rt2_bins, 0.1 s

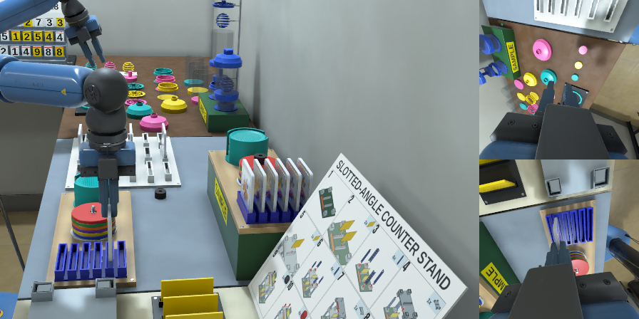R 445 -498 122, 0 0 -100, -100 -1 0, 5. L 407 332 211, 37 14 -92, -93 5 -36, 22. Base. Camera 463 -1539 630, 19 91 -37, 98 -19 5

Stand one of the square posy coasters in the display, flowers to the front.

0 128 128 127 128 128 128 254 128 128 128 128 128 128 197 128 128 128
